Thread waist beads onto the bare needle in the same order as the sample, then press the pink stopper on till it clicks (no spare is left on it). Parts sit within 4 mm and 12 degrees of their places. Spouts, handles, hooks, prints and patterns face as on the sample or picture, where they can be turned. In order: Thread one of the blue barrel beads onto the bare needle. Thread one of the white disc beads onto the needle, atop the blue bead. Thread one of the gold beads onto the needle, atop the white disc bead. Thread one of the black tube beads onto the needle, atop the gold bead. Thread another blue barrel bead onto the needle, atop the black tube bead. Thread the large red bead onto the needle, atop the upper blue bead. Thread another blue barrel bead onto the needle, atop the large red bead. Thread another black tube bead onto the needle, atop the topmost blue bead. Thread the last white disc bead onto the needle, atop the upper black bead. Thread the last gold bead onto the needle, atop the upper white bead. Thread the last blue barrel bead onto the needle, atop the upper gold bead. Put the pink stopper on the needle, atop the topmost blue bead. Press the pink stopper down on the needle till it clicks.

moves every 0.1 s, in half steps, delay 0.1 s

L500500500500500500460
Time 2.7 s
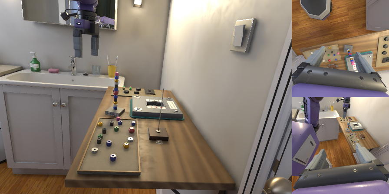C518 R396484307522550584596475490094e325503222 L440522441500600500532500595094e377462386

L503480480499500498460
L506448448499500496460
L511418420498500494500
L512402402497500492500
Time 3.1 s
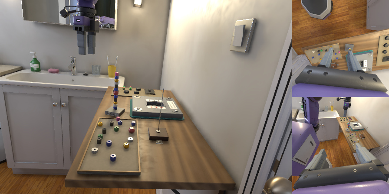C518 R397484307522550583596475490094e325503222 L441518437501600500532500595045e375462385

L513398396497500492500
L513398396497500492500
L511418417e465492503
L506448448498500497500
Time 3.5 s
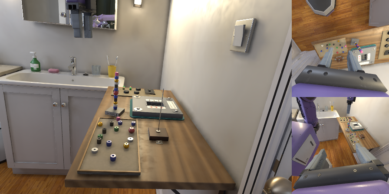C518 R396484306522550584596475490094e325503222 L443502420506600499532499595045e368461381

hold
hold
hold
L500500500
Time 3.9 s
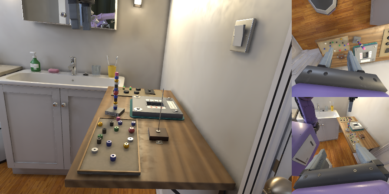C518 R396484307522550584596475490094e325503222 L443498416507600498532500595045e365460382

hold
L503502498499500498500
L511508494496500498500
L522516489492498496500
L536526481487496492500e509496516
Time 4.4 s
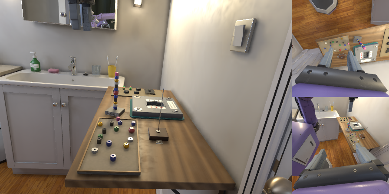C518 R396484307522550584596475490094e325503222 L445499415508600496532501595045e366460383

L549536472483494490500e511494524
L559544462476492488500e514492532
L569550452471490484500e519494536
L579556442465488483500e523494541
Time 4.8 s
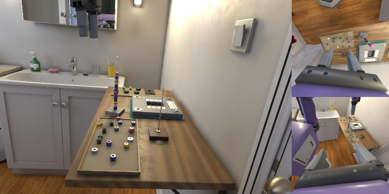C518 R396484306522550584596475490094e325503222 L452504411512598487529509595045e367459386

L588558430461484481500e526496545
L593558421457480479500e528496551
L595556413452476478500e529498556
L594550405447470479500e529500563
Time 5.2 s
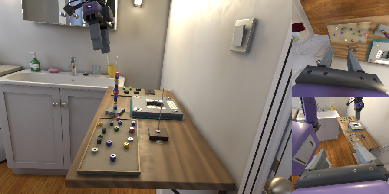C518 R396484307522550584596475490094e325503222 L466513400524592469522526594045e371459392

L593544401444466482500e531504569
L591534398443460483500e532506573
L588524397438456484500e533510575
L581512401438452486500e531514579
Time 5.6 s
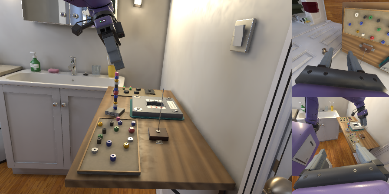C518 R396484307522550584596475490094e325503222 L481520384540576450509551585045e377459403

L574500408436448490500e531518582
L564488418436444495500e530522585
L555478430436440500500e529526586
L544470445436438505500e525532588
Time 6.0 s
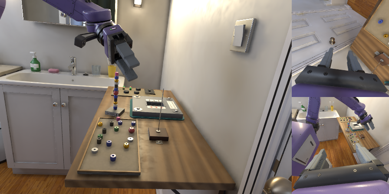C518 R396484307522550584596475490094e325503222 L494520368562552441488580559045e383462418

L533462461437436509500e524538589
L522460479436434515500e524542589
L513460500435432520500e521546589
L506466525436428528500e520552587
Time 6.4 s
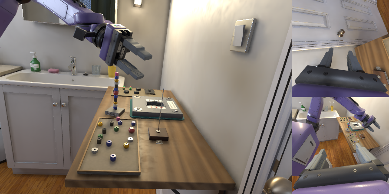C518 R396484306522550584596475490094e325503222 L498515363577539449471592526045e386467428

L502478553433426534500e517558584
L498490574431422541500e515560578
L492502590428420544500e512562573
L483512595427420546500e510562567
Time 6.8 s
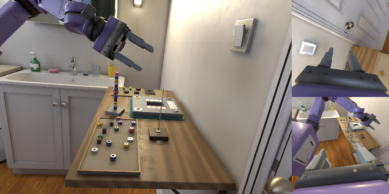C518 R396484306522550584596475490094e325503222 L499512371587539469453585476045e388475441

L474520596430422547500e506562562
L465524593433424544500e504560556
L458528588439428542500e502558550
L451528581444434542500e499554546
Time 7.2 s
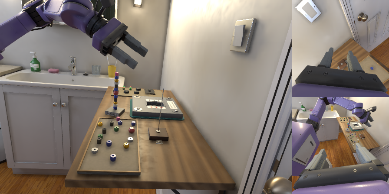C518 R396484307522550584596475490094e325503222 L494514386584552488457554428045e390485452

L449528572450440540500e497550540
L448526564455444536500e496546535
L448526554461450534500e496542528
L452522546467456529500e495536524
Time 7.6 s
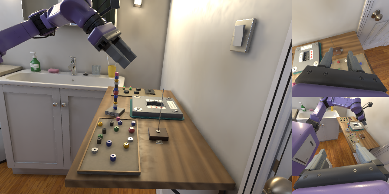C518 R396484307522550584596475490094e325503222 L486519397574567497477522405045e389494459

L457520537472464526500e497532520
L464516529478470521500e496524515
L471512521483478517500e498520511
L481508514488484511500
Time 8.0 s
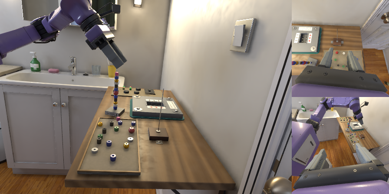C518 R396484307522550584596475490094e325503222 L479522404564577500496503400045e388501463

L489504508
hold
hold
hold
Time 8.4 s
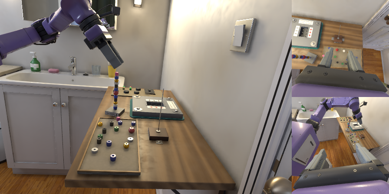C518 R396484307522550584596475490094e325503222 L477522405562579500500500400045e388502464

L510520510500498500485e505518504
L521542522e510540510
L535576537500496497500e507560517
L546600548501496494500e503568520
L549618553500494493500
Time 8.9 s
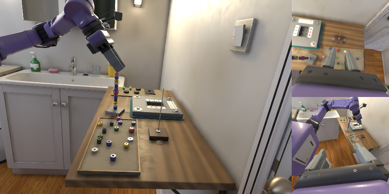C518 R396484306522550584596475490094e325503222 L480527407562578500501500400030e389506465

L549624553500494493500
L545630551500494493500
L542634546501494492500
L537636540501494492500
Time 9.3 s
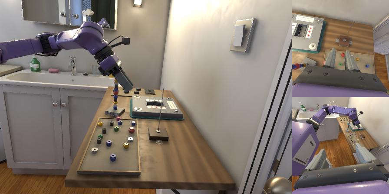C518 R396484307522550583596475490094e325503222 L488547416565576503504500400030e389516468

L531634535
L521612525499496496500
L512580516
L506546508
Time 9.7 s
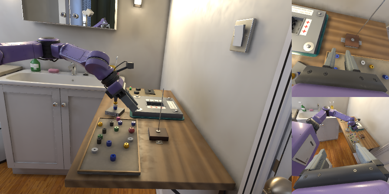C518 R396484307522550583596475490094e325503222 L493570422567574505507500400030e389521469

hold
hold
hold
hold
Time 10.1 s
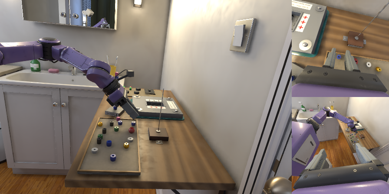C518 R396484307522550584596475490094e325503222 L494574423568573505508500400030e389521469

L500524500
L502544499
L500550500
L502536499
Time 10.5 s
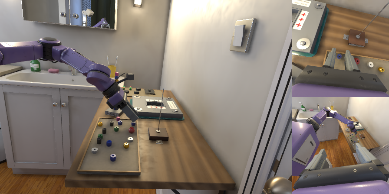C518 R396484307522550584596475490094e325503222 L494578423568574505507500400030e390521468

L500520500
hold
hold
L500500500502500499481
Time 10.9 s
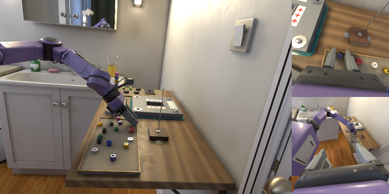C518 R396484307522550584596475490094e325503222 L494581423568573505507500400030e391521468

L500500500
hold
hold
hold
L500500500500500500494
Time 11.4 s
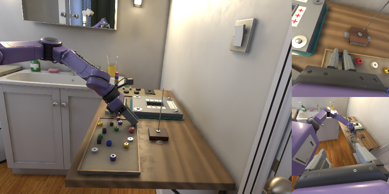C518 R396484307522550584596475490094e325503222 L494581423568573505507500400016e391521468

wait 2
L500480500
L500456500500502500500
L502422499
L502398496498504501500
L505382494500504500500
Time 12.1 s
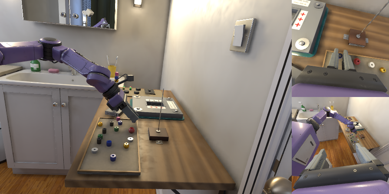C518 R396484307522550584596475490094e325503222 L494576423568573505507500400016e390521468

L507378492500506500500
L512376489500506500504
L517378483
L525380474500504500500
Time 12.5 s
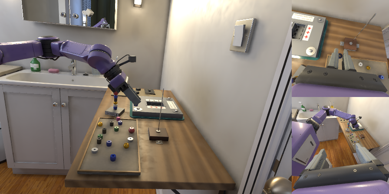C518 R396484307522550584596475490094e325503222 L495557422568573503504500400016e389518468

L535388467500504500504
L550406450500506500500
L560428440
L557456443
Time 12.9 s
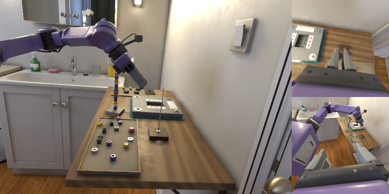C518 R396484307522550584596475490094e325503222 L500539417568574501502500400016e394508463

L545480457
L528494474499502498500
hold
hold
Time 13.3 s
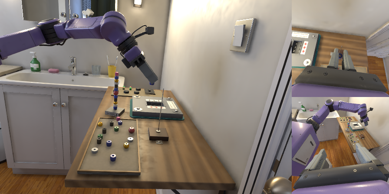C518 R396484306522550584596475489094e325503222 L508534409568574500500500400016e401502454

hold
hold
hold
L510500500
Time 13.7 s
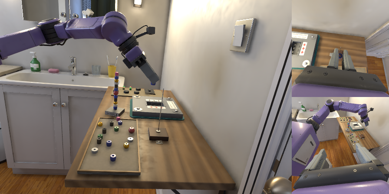C518 R396484307522550584596475490094e325503222 L509534409568573500500500400016e401502454

L523500498
L542500496
L552502494502500499500
L545506494
